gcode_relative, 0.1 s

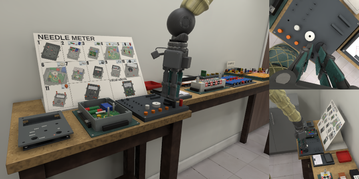R 541 -318 55, 7 0 -100, 9 -100 1, 20. Camera 268 216 219, 61 -75 -26, -77 -64 2

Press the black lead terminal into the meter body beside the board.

G91 G1 X0.7 Y-0.7 Z-5.7 A0.7 B0.1 C0.0 S20.0
